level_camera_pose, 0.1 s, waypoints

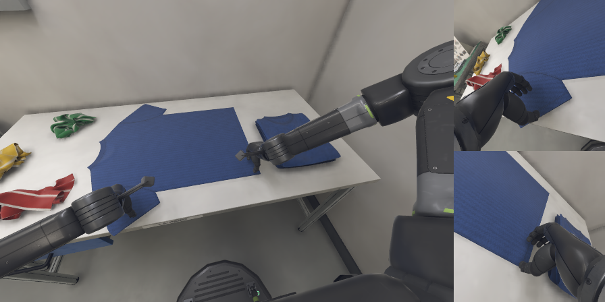R 109 523 403, 0 100 0, -21 0 98, 50, tips 15 15 124, 21 80 125, 4 79 125, -12 80 122, -28 82 109. L -313 522 222, 0 100 0, 66 0 -75, 50, tips 15 -14 124, 21 -79 125, 4 -79 125, -12 -80 122, -27 -82 109. Base. Head -12 45. Camera 1364, 1 74 67, 100 -1 0
R527631351500600500479500598050t500500500i500500500m500500500r500500500l500500500 L422630305500600500566500425050t500500500i500500500m500500500r500500500l500500500 B500500500 E500500

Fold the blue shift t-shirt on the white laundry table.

R527632351500600500479500598050 L422631306500600500566500425049 E500503
